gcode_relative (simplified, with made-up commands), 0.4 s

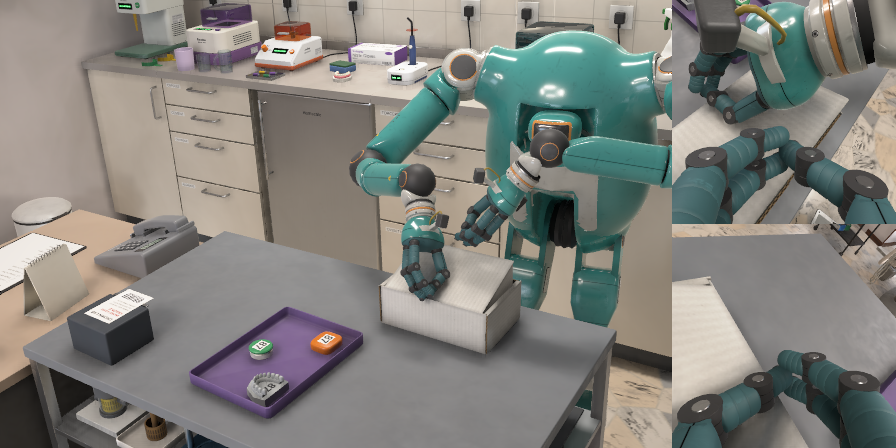R 603 -122 104, 68 34 -65, 69 -61 40, 0, tips 0 -3 141, 12 4 146, -12 6 146. L 481 -90 170, 25 -61 -75, -87 -49 11, 0, tips 0 5 144, 12 -4 146, -12 -3 146. Base. Camera 1835 359 853, -80 -43 -41, -45 89 -7

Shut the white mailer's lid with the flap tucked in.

T1 G91 G1 X4.2 Y-3.9 Z17.5 A0.0 B0.0 C0.0 S21.9
T1 M100 (thumb) 0.0 -17.1 1.2
T1 M100 (index) 0.0 16.3 0.6
T1 M100 (middle) 0.0 12.2 0.0
T2 G91 G1 X9.3 Y-1.3 Z-27.7 A6.2 B-2.4 C-8.7 S0.0
T2 M100 (index) 0.0 1.0 0.1
